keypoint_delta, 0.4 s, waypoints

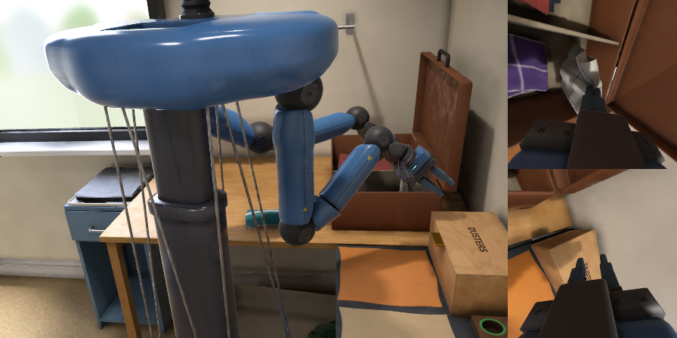R 477 536 1080, 78 62 -12, 61 -79 -11, 29. L 437 574 1310, 63 77 -10, 76 -64 -13, 3. Base. Camera 1516, -3 38 92, 100 8 0

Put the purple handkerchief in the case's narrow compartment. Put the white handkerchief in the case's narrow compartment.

R500505500 L500506500496502500503497499 B500500500
